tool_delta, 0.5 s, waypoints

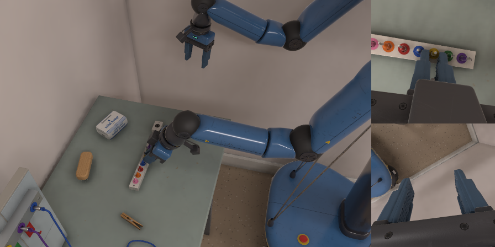R 21 835 1037, -9 100 -2, -82 -6 57, 60. L -131 925 679, -53 83 15, 27 0 96, 13. Camera 955, -2 75 66, 100 2 0

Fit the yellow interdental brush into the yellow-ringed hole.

R500500500 L492496469500509500540
